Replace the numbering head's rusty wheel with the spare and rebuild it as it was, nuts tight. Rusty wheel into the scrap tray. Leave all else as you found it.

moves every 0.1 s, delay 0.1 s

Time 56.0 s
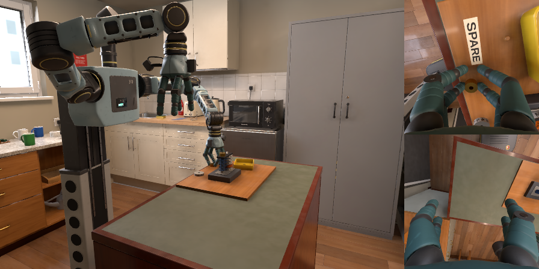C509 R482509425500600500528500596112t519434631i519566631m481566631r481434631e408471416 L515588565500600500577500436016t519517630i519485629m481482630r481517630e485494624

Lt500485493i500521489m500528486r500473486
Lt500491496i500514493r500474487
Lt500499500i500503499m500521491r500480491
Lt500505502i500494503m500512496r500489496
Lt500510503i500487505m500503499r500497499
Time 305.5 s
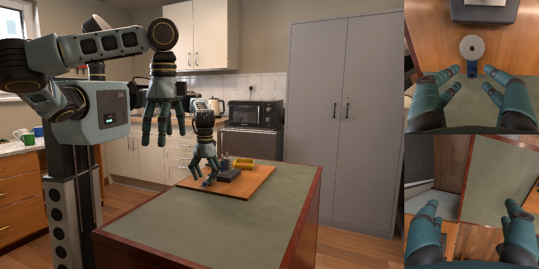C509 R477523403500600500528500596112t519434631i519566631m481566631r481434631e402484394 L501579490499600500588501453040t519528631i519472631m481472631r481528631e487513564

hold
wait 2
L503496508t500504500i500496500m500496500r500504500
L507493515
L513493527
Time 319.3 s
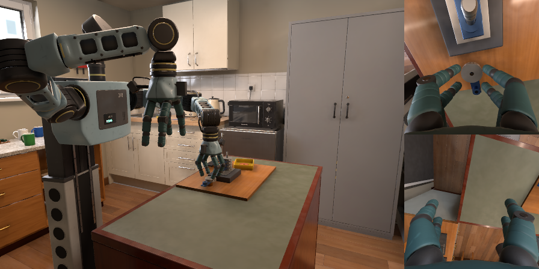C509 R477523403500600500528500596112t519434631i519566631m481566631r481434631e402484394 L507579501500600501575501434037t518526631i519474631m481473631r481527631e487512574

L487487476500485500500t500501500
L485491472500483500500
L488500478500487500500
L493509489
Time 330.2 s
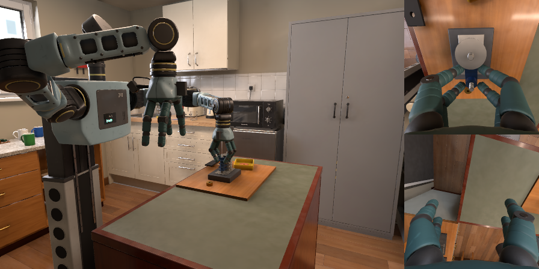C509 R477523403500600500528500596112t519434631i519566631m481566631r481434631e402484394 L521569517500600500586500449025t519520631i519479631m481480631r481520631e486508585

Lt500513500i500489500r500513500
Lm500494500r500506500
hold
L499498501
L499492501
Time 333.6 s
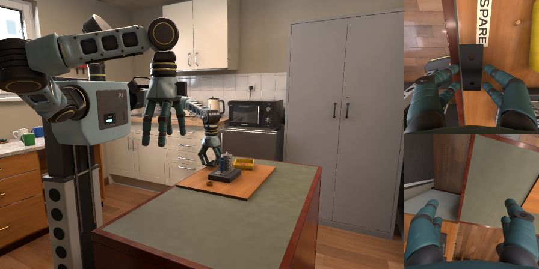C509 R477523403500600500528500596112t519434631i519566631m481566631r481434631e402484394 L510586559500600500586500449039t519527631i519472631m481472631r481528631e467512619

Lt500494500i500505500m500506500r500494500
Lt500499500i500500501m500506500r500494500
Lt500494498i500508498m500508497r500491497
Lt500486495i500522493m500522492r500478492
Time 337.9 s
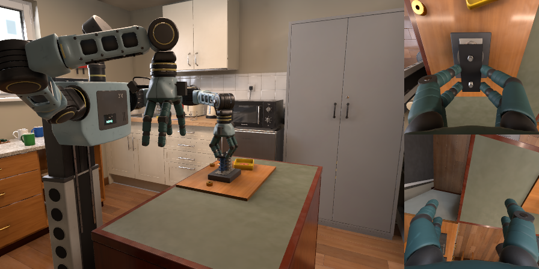C509 R477523403500600500528500596112t519434631i519566631m481566631r481434631e402484394 L522565519500600500586500450030t519521630i519476631m481477631r481522631e486506586

hold
Lt500484494i500528488m500527488r500474489
L499497501t500494498i500510497m500510497r500491497
L499492501t500501500i500499500m500499500r500501500
L498483500t500503500i500497500m500497500r500503500
L497470499500498500500t500504500i500495500m500495500r500504500
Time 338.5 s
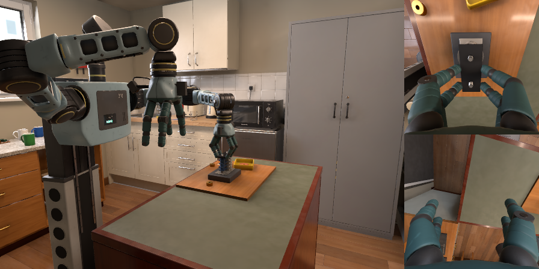C509 R477523403500600500528500596112t519434631i519566631m481566631r481434631e402485394 L522565519500600500586500449032t519523630i519475631m481476631r481523631e486506586

L495460495500494500500
L489468483500483500500t500503500i500498500r500504500
L482486469500471500500t500503500
L476509458500460500500
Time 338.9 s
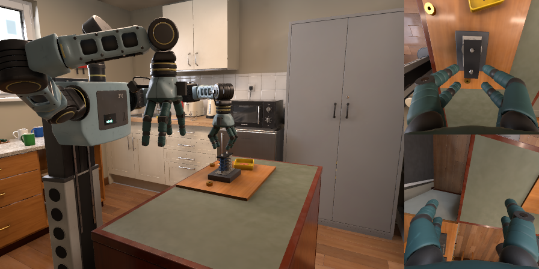C509 R477523403500600500528500596112t519434631i519566631m481566631r481434631e402484394 L520553515500600500591500459040t519527630i519471631m481471631r481528631e486501583

L473524453500455500500t500502501
L474536456500457500500
L476543461499462500500
L482550472499471500500
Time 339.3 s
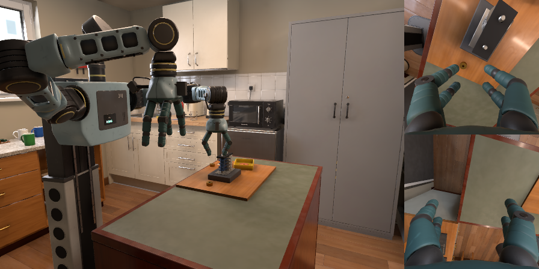C509 R477523403500600500528500596112t519434631i519566631m481566631r481434631e402484394 L512560502500600501600500502043t519529631i519471631m481471631r481529631e487504574

L488552481499480500500
L493547491499489500500
L497537497
L498523501
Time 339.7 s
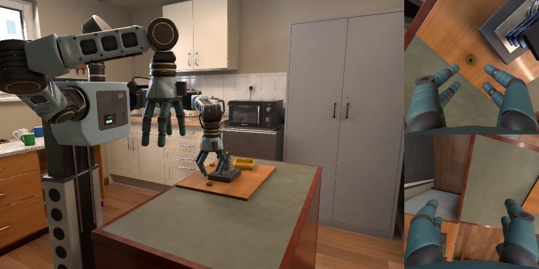C509 R477523403500600500528500596112t519434631i519566631m481566631r481434631e402484394 L508577493500600501595500530043t519529631i519471631m481471631r481529631e487511567

L499511502
hold
hold
L499500501
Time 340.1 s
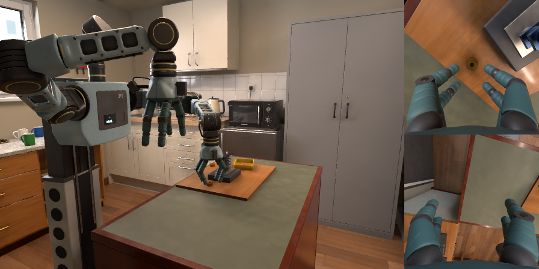C509 R477523403500600500528500596112t519434631i519566631m481566631r481434631e402484394 L507583493500600500595500531043t519529631i519471631m481471631r481529631e487514566

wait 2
L500505501t500495500i500505500m500505500r500495500
L500510502
L500513502t500494500i500505500m500505500r500495500
L499511502t500494500i500505500m500505500r500495500
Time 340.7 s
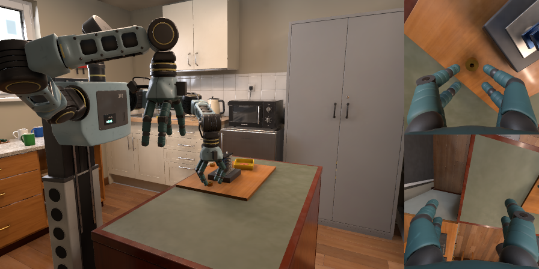C509 R477523403500600500528500596112t519434631i519566631m481566631r481434631e402484394 L507584493500600500595500531037t519526631i519474631m481473631r481526631e487515566

L499507501t500494500i500505500m500505500r500495500
L499503501t500494500i500505500m500505500r500495500
Lt500494500i500505500m500505500r500495500
Lt500494500i500505500m500505500r500495500
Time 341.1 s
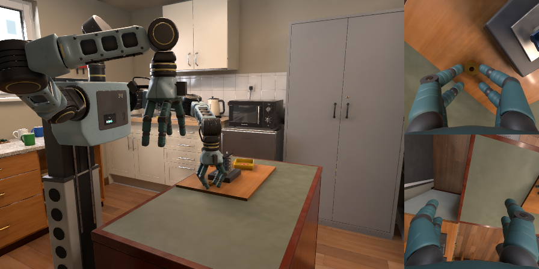C509 R477523403500600500528500596112t519434631i519566631m481566631r481434631e402484394 L507587493500600500595500531025t519519631i519479631m481479631r481521631e487516566

Lt500496500i500505500m500505500r500495500
Lt500499499i500499500m500505500r500495500
Lm500505500r500495500
Li500500499m500505500r500495500
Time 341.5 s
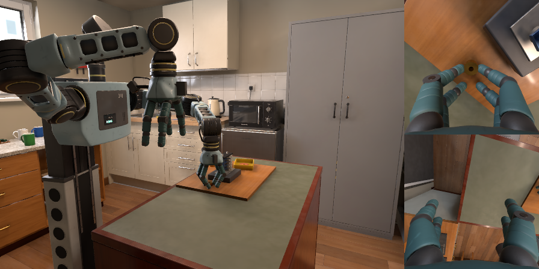C509 R477523403500600500528500596112t519434631i519566631m481566631r481434631e402485394 L507587493500600500595500531021t519517632i519480632m481485631r481515631e487516566

Lm500505500r500495500
Lm500505500r500495500
Lm500505500r500495500
Lm500505500r500495500
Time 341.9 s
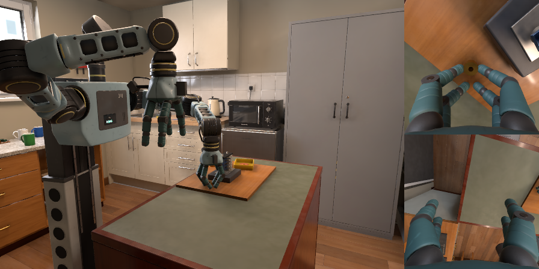C509 R477523403500600500528500596112t519434631i519566631m481566631r481434631e402485394 L507587493500600500595500531022t519517631i519480631m481490631r481510631e487516566

Li500501500m500505500r500495500
Lt500493498i500510497m500509496r500491496
Lt500486494i500521492m500518489r500482489
Lt500481491i500529486m500526482r500474482
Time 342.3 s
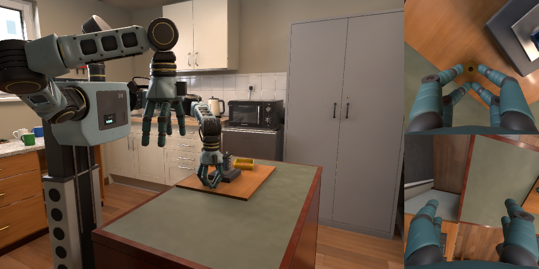C509 R477523403500600500528500596112t519434631i519566631m481566631r481434631e402484394 L507587493500600500595500531019t519516631i519481631m481494631r481506631e487516566

Lm500525484r500475484
L499498501i500529486
L499493501t500484493
L499484501
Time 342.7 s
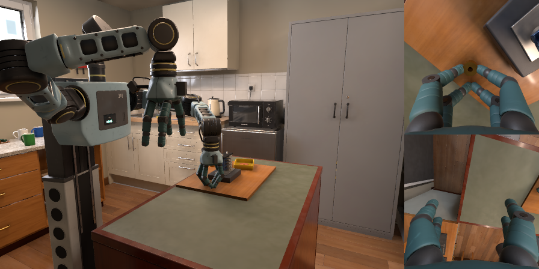C509 R477523403500600500528500596112t519434631i519566631m481566631r481434631e402484394 L507587493500600500595500531017t519514630i519481631m481495630r481505630e487516566

L500467502500499500500
L501452504500496500500e502477504
L505442509500488500500e502471509
L509440515500479500500
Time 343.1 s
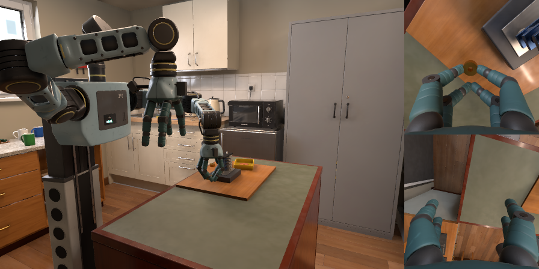C509 R477523403500600500528500596112t519434631i519566631m481566631r481434631e402484394 L508579493500600500595500532017t519514630i519481631m481495630r481505630e487512567

L516448524500464500500
L521459531500451501500
L526471537500442501500
L527480539500439500500
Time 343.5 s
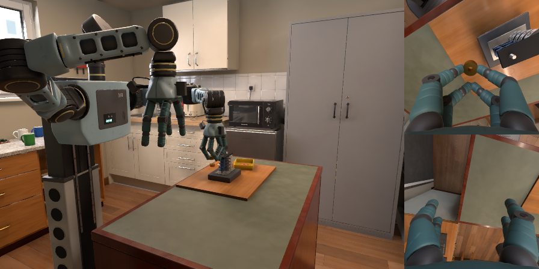C509 R477523403500600500528500596112t519434631i519566631m481566631r481434631e402484394 L513559501500600499572500570017t519514630i519481631m481495630r481505630e487503575

L527489539500439500500
L525495537501442500500
L519505528501456500500
L511512518500473500500
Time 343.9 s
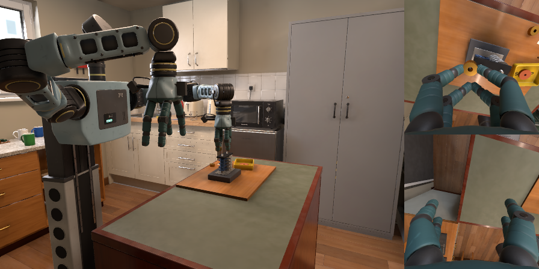C509 R477523403500600500528500596112t519434631i519566631m481566631r481434631e402484394 L522556512500600499518501598017t519514630i519481631m481495630r481505630e486501581

L504512508500488500500
L501507503
hold
hold
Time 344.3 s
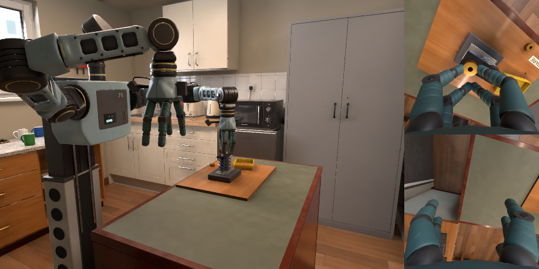C509 R477523403500600500528500596112t519434631i519566631m481566631r481434631e402484394 L525559517500600500493500600017t519514630i519481631m481495630r481505630e486503583

hold
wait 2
L499501502t500480491i500535480m500530479r500470479
L499502503t500479490i500537478m500531477r500469477
L498503503
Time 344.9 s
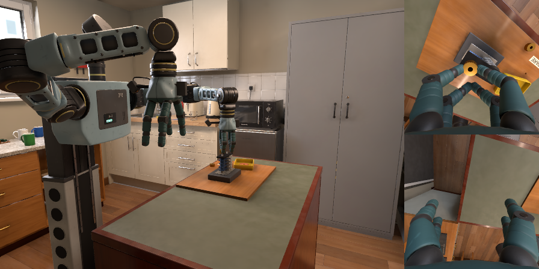C509 R477523403500600500528500596112t519434631i519566631m481566631r481434631e402484394 L525560517500600500494500600017t519514630i519482631m481495630r481505630e486503583

L498503503
L499503502
L499503501
L499503501
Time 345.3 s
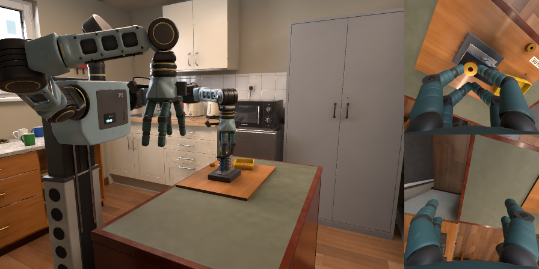C509 R477523403500600500528500596112t519434631i519566631m481566631r481434631e402484394 L525561517500600500494500600017t519514630i519482631m481495630r481505630e486504584

L499503500
L499502500500505500500
L499501499500512500500
L499500497500524500500
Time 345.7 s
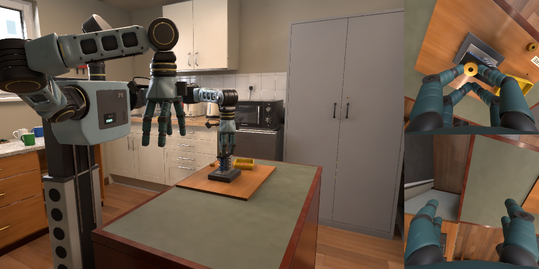C509 R477523403500600500528500596112t519434631i519566631m481566631r481434631e402484394 L525562517500600500496500600017t519515630i519482630m481495630r481505630e486504584

L499500496500535500500
L497500493500549500500
L496500492500559499500
L494500492500567499500
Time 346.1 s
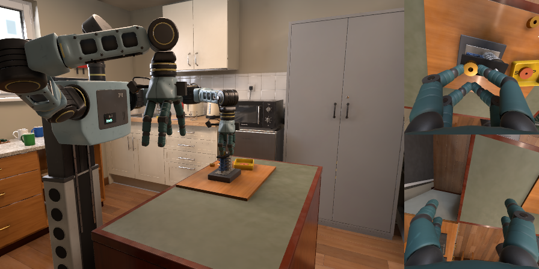C509 R477523403500600500528500596112t519434631i519566631m481566631r481434631e402484394 L525562515499600500538501592017t519515630i519482630m481495630r481505630e486504582

L492500492500570499500e501498493
L490501494500571500500
L489501496500571500500
L488500498500571500500
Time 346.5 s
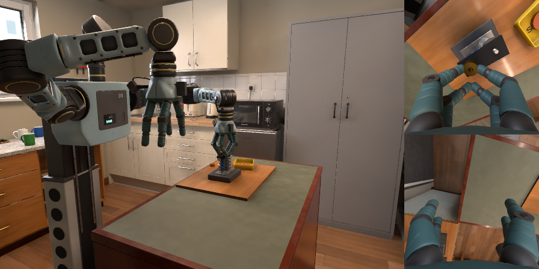C509 R477523403500600500528500596112t519434631i519566631m481566631r481434631e402484394 L522562512500600500593500536017t519515630i519482630m481495630r481505630e487504580

L488500500500570500500
L488500503500570500500
L488500505500570500500
L490500507499571500500
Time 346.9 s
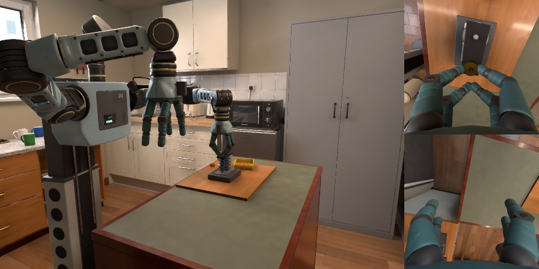C509 R477523403500600500528500596112t519434631i519566631m481566631r481434631e402484394 L518562512500600500590500456017t519515630i519482630m481495630r481505630e487505581

L491500509499571500500
L493500510499571500500e498500510
L495501511500571500500e498499509
L497501512500571500500e498500509
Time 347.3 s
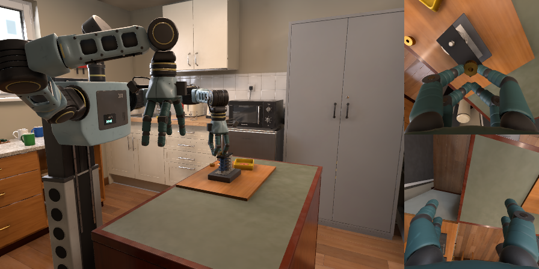C509 R477523403500600500528500596112t519434631i519566631m481566631r481434631e402484394 L516562514500600500528500404017t519515630i519482630m481495630r481505630e486505585

L499501512500571500500e498500508
L502500512500571500500
L504500511500571500500
L506500509500571500500
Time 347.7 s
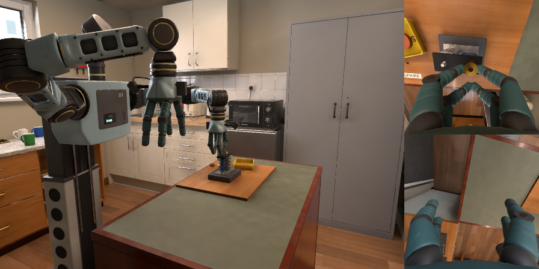C509 R477523403500600500528500596112t519434631i519566631m481566631r481434631e402484394 L516562518500600500448500415017t519515630i519482630m481495630r481505630e485505588

L507500508500567501500
L505500505500548501500
hold
hold
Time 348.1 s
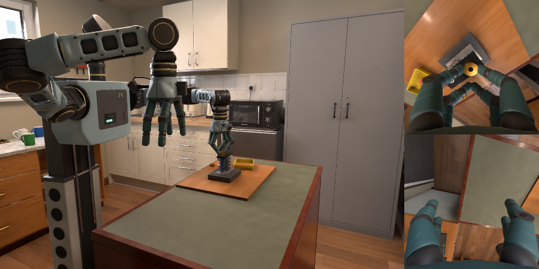C509 R477523403500600500528500596112t519434631i519566631m481566631r481434631e402484394 L518562521500600500405500470017t519515630i519482630m481495630r481505630e485506590

hold
hold
L499500501500499500500t500483493i500529485m500525484r500475484
L500499501500496500500t500494498i500510496m500509495r500491495
L498499501500485500500t500501500i500499500m500499500r500501500
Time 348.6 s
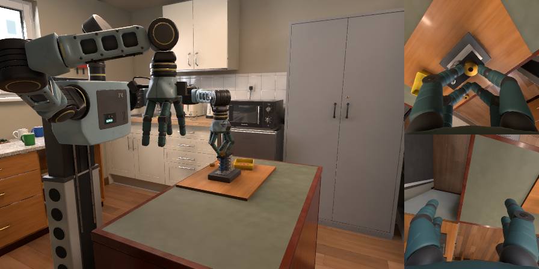C509 R477523403500600500528500596112t519434631i519566631m481566631r481434631e402484394 L518562521500600500404500471017t519515630i519482630m481495630r481505630e485506590

L496500499500472500500t500503500i500497500m500497500r500503500
L494500497500455500500t500504500i500495500m500495500r500505500
L493500495500442500500t500509500i500491500m500485500r500515500
L493499493500434500500t500510500e502497493
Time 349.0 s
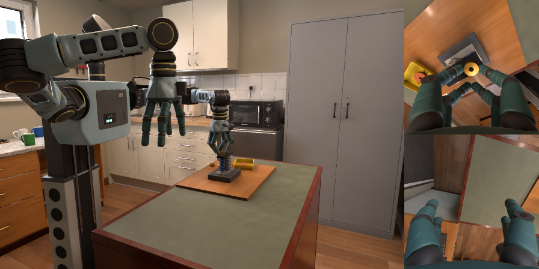C509 R477523403500600500528500596112t519434631i519566631m481566631r481434631e402484394 L517562520500600500416500446023t519519630i519479631m481492630r481508630e485506590

L494499491500431500500t500507501i500498501m500488501r500512501
L496499490500430500500t500499500i500503500
L497500490500429500500r500503500
L500500490500429500500i500503500r500502500
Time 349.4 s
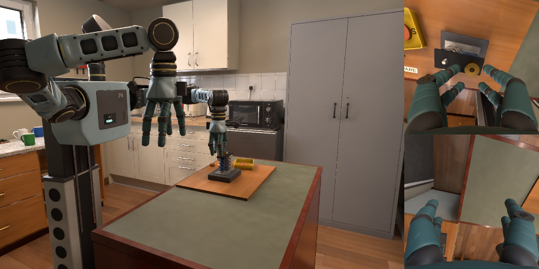C509 R477523403500600500528500596112t519434631i519566631m481566631r481434631e402484394 L516562517500600500478500402037t519527631i519474631m481478631r481521631e485505588

L502500490500429500500
L504499491500430500500
L506499493500430500500
L508499494500430500500e502496489
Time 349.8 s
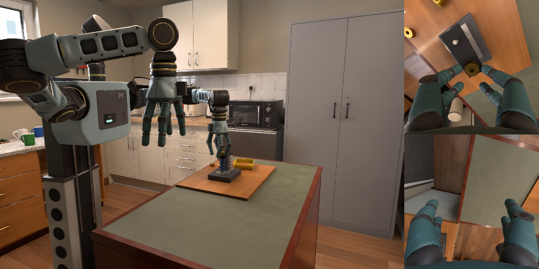C509 R477523403500600500528500596112t519434631i519566631m481566631r481434631e402484394 L516562514499600500557500418031t519524631i519477631m481477631r481523631e486505584

L509500496500429500500
L510500498500429500500
L510499501500429500500
L510499504500430500500
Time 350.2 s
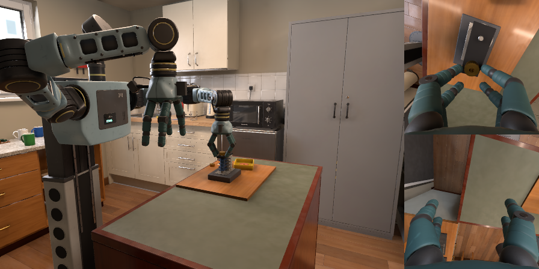C509 R477523403500600500528500596112t519434631i519566631m481566631r481434631e402484394 L520562512499600500599501487031t519524631i519477631m481477631r481523631e487504581

L509499506500430500500
L508500508501430500500
L507500508501433500500
L504500507500452500500
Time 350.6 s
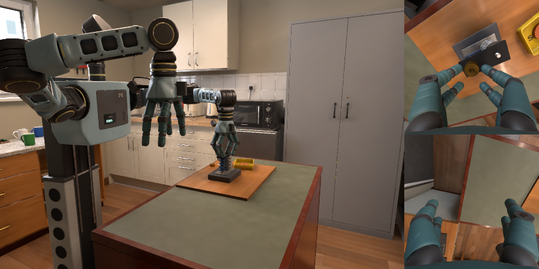C509 R477523403500600500528500596112t519434631i519566631m481566631r481434631e402484394 L523562513499600499577501564031t519524631i519477631m481477631r481523631e487504581

L502499504
L500499502500492499500
hold
hold
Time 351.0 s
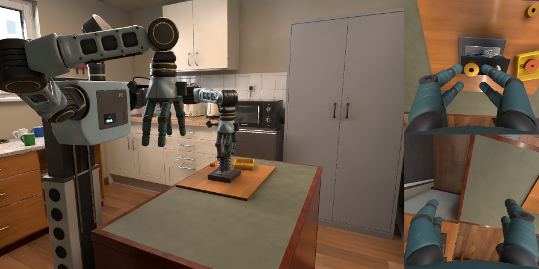C509 R477523403500600500528500596112t519434631i519566631m481566631r481434631e402484394 L524562514500600499544501590031t519524631i519477631m481477631r481523631e487504582

hold
Lt500489500i500512500m500512500r500488500
L499499501500501500500
L499499501500502500500t500489500i500511500r500489500
